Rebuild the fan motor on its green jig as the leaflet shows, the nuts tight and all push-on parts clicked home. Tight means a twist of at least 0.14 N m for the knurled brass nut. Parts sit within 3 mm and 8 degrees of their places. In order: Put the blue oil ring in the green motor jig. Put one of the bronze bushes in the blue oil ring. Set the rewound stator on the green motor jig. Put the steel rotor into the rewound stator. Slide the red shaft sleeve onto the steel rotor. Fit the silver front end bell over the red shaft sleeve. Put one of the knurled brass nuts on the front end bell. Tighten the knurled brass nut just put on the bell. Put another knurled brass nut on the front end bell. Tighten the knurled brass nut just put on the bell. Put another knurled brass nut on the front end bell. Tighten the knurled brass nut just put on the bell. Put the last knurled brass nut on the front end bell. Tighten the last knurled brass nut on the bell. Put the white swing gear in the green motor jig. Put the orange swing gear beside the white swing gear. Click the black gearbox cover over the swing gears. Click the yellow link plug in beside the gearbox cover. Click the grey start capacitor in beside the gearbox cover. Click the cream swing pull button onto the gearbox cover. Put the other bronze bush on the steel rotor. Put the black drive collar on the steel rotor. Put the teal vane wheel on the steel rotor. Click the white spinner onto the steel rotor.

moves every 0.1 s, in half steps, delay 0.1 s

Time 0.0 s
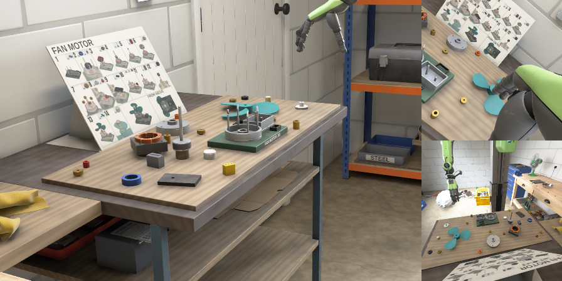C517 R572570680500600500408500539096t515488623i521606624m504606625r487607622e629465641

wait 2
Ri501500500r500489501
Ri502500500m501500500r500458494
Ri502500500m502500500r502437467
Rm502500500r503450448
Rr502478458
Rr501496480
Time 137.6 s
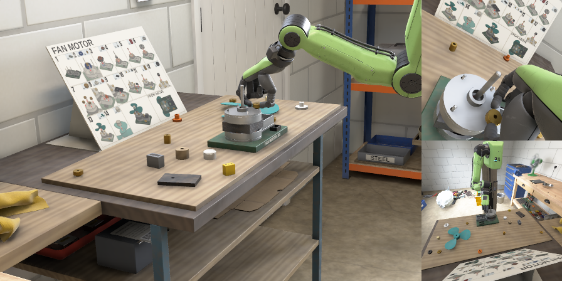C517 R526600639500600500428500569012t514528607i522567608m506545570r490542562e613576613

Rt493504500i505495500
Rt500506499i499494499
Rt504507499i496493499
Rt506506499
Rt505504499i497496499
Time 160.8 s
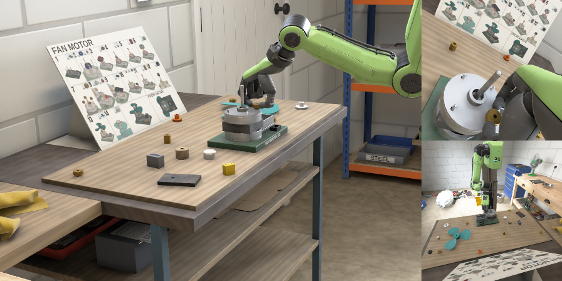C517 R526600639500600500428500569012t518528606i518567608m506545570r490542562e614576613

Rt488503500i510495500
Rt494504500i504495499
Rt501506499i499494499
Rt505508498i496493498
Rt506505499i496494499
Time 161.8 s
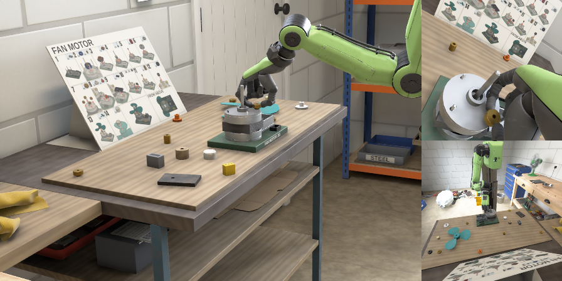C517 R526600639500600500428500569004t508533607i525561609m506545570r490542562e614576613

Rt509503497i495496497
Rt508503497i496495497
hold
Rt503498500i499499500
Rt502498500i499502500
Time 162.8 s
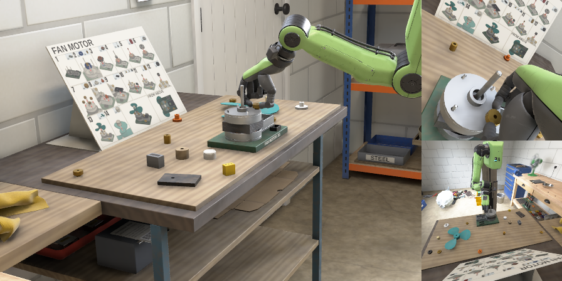C517 R526600639500600500428500569012t514528606i521567608m506545570r490542562e614576613

Rt493504500i507495500
Rt499505499i501494499
Rt504507499i497493499
Rt505507499i496493499
Rt505505499
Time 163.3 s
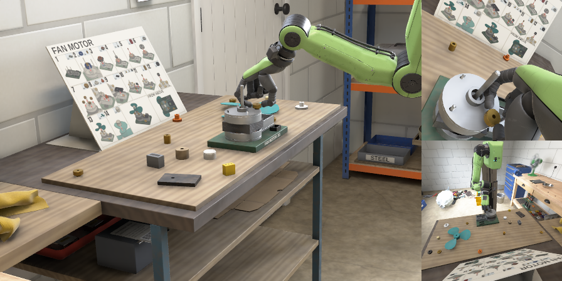C517 R526600640500600500428500569003t506534606i529559607m506545570r490542562e614576613

Rt505503499i496496498
Rt506503499i495497498
Rt507503498i495497498
Rt508503498i495497498
Rt509503497i495496497
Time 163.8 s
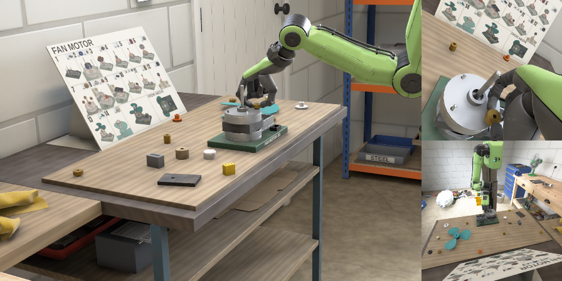C517 R526600639500600500428500569005t510533607i524562609m506545570r490542562e614576613

Rt508503497i495495497
Rt507504497
Ri499494498
Rt503498500i500501500
Rt502497500i499504500
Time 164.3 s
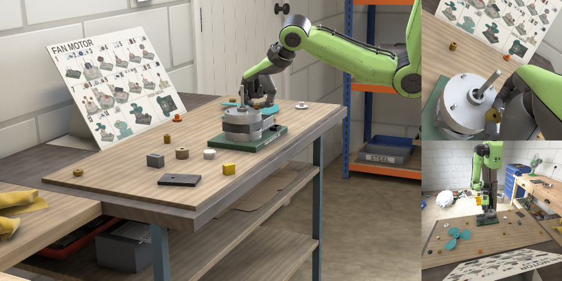C517 R526600639500600500428500569008t518531607i518563609m506545570r490542562e614576613

Rt501497500i500504500
Rt496498499i504502499
Rt490500500i509499500
Rt487502500i512496500
Rt489504500i508495500
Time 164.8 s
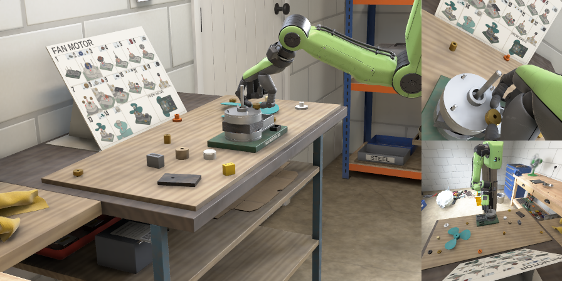C517 R526600639500600500428500569012t512528607i524566608m506545570r490542562e614576613

Rt496505499i503494499
Rt502507499i498493499
Rt505507499i496493499
Rt505505500
Ri497496498
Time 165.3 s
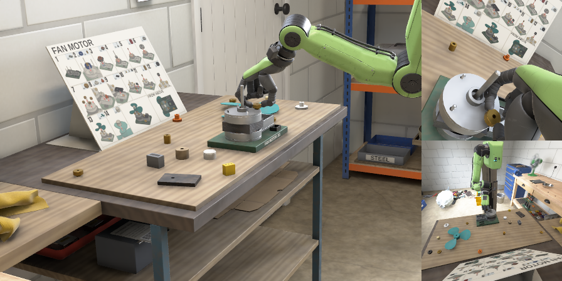C517 R526600640500600500428500569002t506534607i528559609m506545570r490542562e614576613

Rt506503499i496497498
Rt507503498i495497498
Rt509503498i495497498
Rt509503497i495496497
Rt509503497i495495497
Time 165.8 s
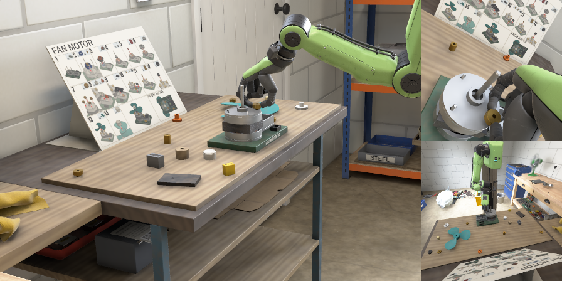C517 R526600639500600500428500569006t512533607i522563609m506545570r490542562e614576613

Rt507504497
Rt505504498
Rt503498499i499500499
Rt503497500i499503500
Ri499504500
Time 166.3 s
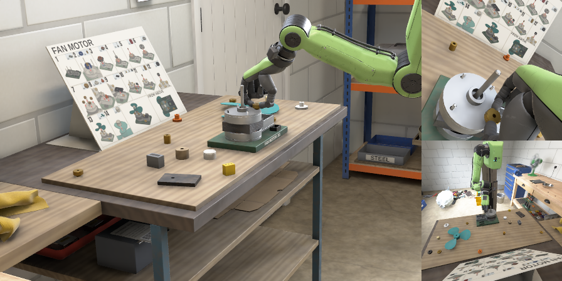C517 R526600640500600500428500569009t518530607i518563608m506545570r490542562e614576613

Rt498498500i502503500
Rt492500500i507500500
Rt487501500i511497500
Rt488503500i511496500
Rt493504499i505495499
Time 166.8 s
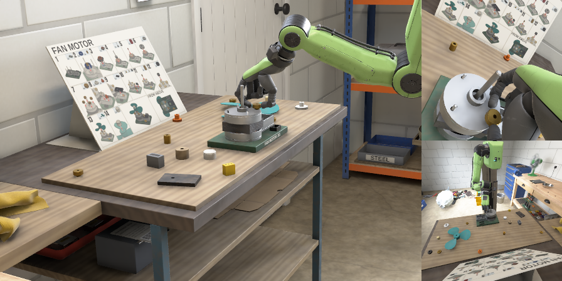C517 R526600639500600500428500569011t509529607i527565609m506545570r490542562e614576613

Rt500506499i500494499
Rt504507499i496492499
Rt505506500i496494499
Rt505504499
Rt506503499i497497498
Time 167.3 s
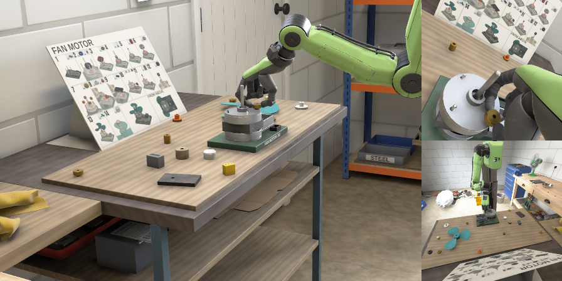C517 R526600639500600500428500569003t507534607i527559609m506545570r490542562e614576613

Rt506503498i496497498
Rt507503498i495497498
Rt508503498i495497498
Rt509503497i495496497
Rt508503497i495495497
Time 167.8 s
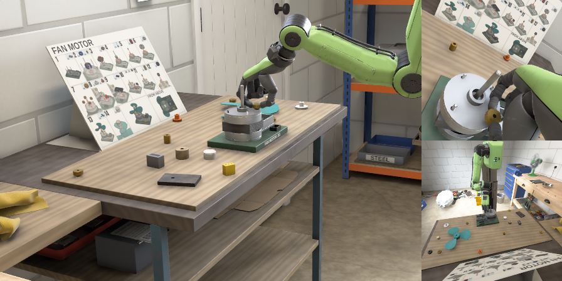C517 R526600639500600500428500569006t513532607i521563609m506545570r490542562e614576613

Rt507504497
Rt503499500i498499500
Rt502498500i500502500
Rt502497500i500504500
Rt500498499
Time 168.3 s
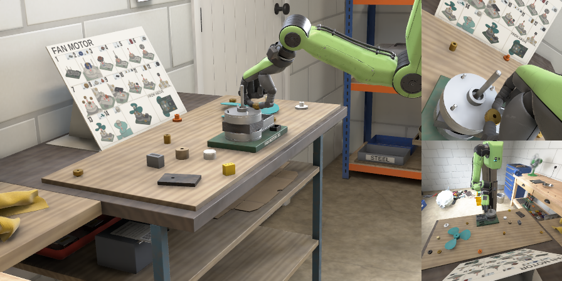C517 R526600639500600500428500569011t519529607i518565609m506545570r490542562e614576613

Rt494499499i505501499
Rt489501500i510498500
Rt487502500i512496500
R500500500t491503500i508495500
Rt498505499i502494499
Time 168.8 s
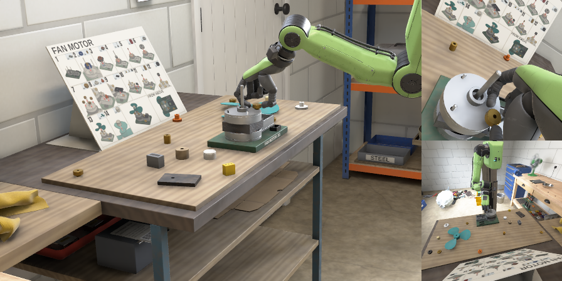C517 R526600640500600500428500569009t505530606i530563608m506545570r490542562e614576613

Rt503507499i497493498
Rt505508499i496493498
Rt505505499
Ri497496499
Rt506503499i495497499
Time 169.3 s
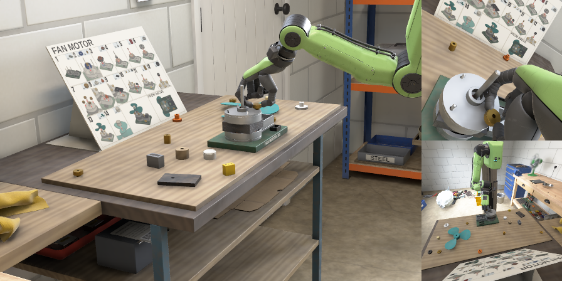C517 R526600640500600500428500569002t506534606i528559608m506545570r490542562e614576613

Rt507502498
Rt509502498i495497498
Rt510502498i495496497
Ri494495497
Rt508503497
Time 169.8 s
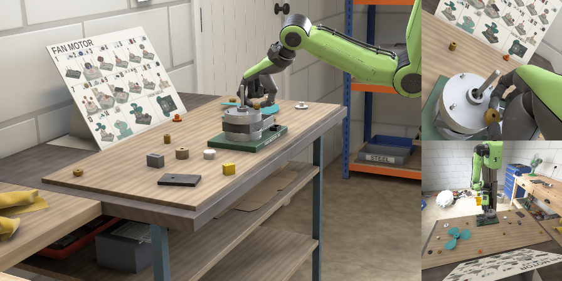C517 R526600640500600500428500569007t515532607i520563609m506545570r490542562e614576613

hold
Rt503498499i500500499
Rt502497500i500504500
Rt501497500
Rt497498500i503503500
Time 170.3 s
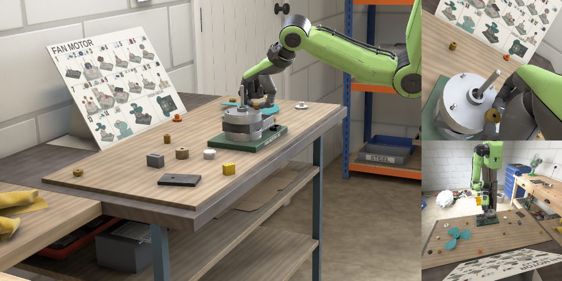C517 R526600639500600500428500569012t519529607i518566608m506545570r490542562e614576613

Rt491500500i508500500
Rt487502500i511497500
Rt488503500i509495500
Rt494504499i504494499
Rt501506499i499493498
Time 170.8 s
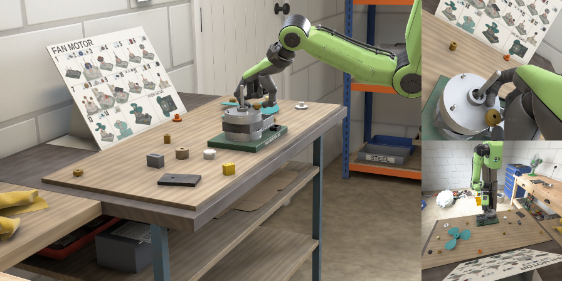C517 R526600640500600500428500569009t505530607i529563608m506545570r490542562e614576613

Rt505508499i496492498
Rt506506500
Rt505504499
Rt506503498i496497498
Rt506503498
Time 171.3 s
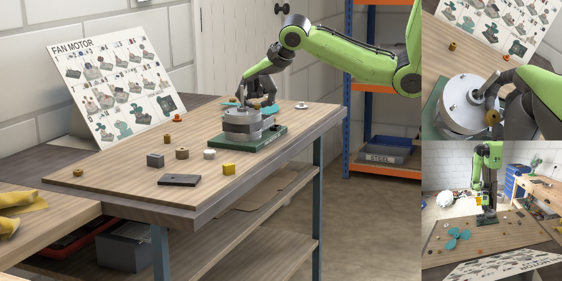C517 R526600640500600500428500569003t507534607i527559608m506545570r490542562e614576613

Rt508503498i495497498
Rt509503498i495497498
Rt509503498i494496498
Rt508503498
hold
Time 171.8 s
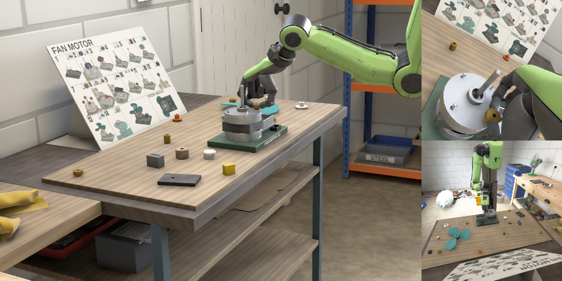C517 R526600640500600500428500569007t515532607i519563609m506545570r490542562e614576613

Rt504499499i499499500
Rt503498499i499502500
Rt502497499i499504500
Rt499498499i501503499
Rt493499500i506501500
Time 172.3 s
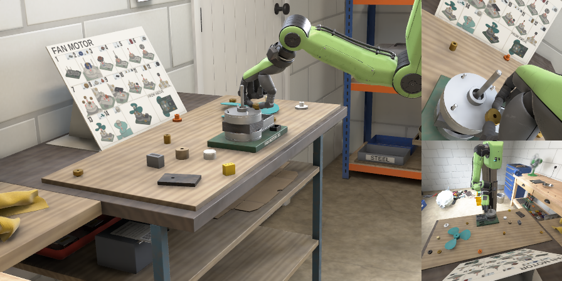C517 R526600639500600500428500569011t519529606i517566609m506545570r490542562e614576613

Rt488501500i511498500
Rt487503500i511496500
Rt492504500i506495499
Rt499505500i501494499
Rt504507499i497492498
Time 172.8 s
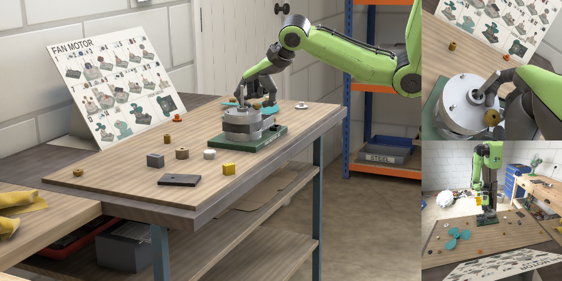C517 R526600640500600500428500569007t505531606i530562608m506545570r490542562e614576613

Rt505507499i496493499
Rt505504499
Ri496497499
Rt507503498i496497498
Rt507503498i495497498
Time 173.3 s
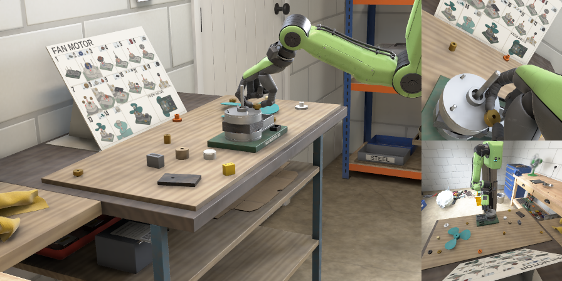C517 R526600639500600500428500569004t507534607i526560609m506545570r490542562e614576613

Rt508503498i495497498
Rt509503497i495496497
Rt508503497i495495497
Rt507504497
Ri499494498
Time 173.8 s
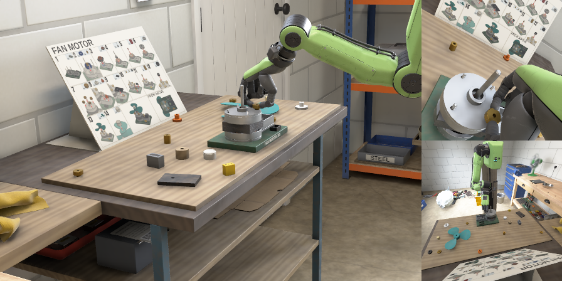C517 R526600639500600500428500569007t517532607i518563609m506545570r490542562e614576613

Rt503498500i500501500
Rt502497499i499504500
Rt501497500
Rt496498500i504502500
Rt490500500i509499500
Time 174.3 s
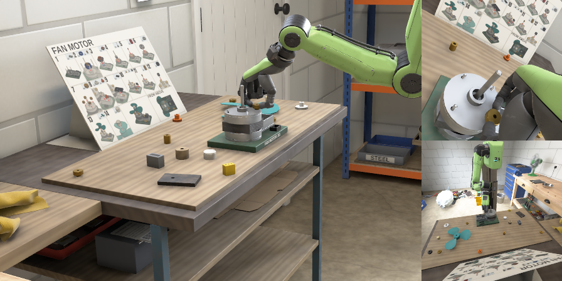C517 R526600639500600500428500569012t519528606i517567608m506545570r490542562e614576613

Rt486502500i512496500
Rt490504500i509495500
Rt496505500i503494499
Rt502507499i498493498
Rt505507498i496493498
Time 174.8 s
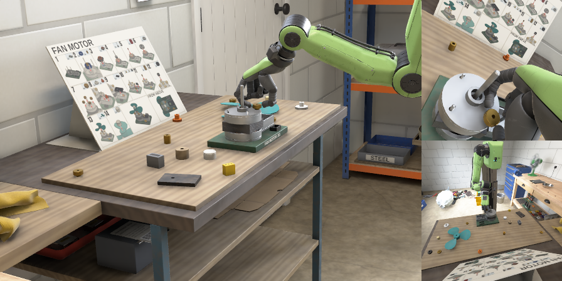C517 R526600640500600500428500569004t506533607i529560608m506545570r490542562e614576613

Rt505505499
Ri497496499
Rt506503499i496497499
Rt507503498i495497498
Rt509503498i495497498
